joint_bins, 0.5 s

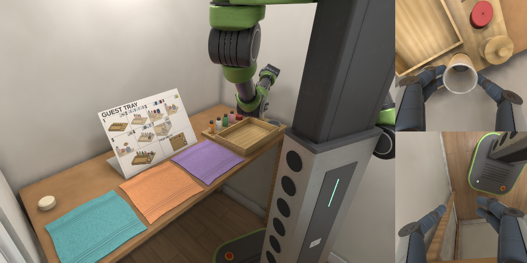R joints 9 -51 133 -38 -65 -108, 168 -298 -13, 0 0 -100, -34 94 0, 55, tips 0 -37 146, 12 36 147, -12 36 147. L joints -49 36 68 -24 -72 -141, 535 -245 101, 0 0 -100, 98 -20 0, 49, tips 0 33 145, 12 -34 147, -12 -33 146. Torso joints 638. Base. Camera -519 574 677, 81 -32 -50, -38 -93 -2

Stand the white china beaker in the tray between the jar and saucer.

128 128 128 128 128 128 112 128 128 128 128 128 128 128 128 128 128 127 123 127 133 130 70 128 128 128 128 128 128 128 128 128 128 128 128 128
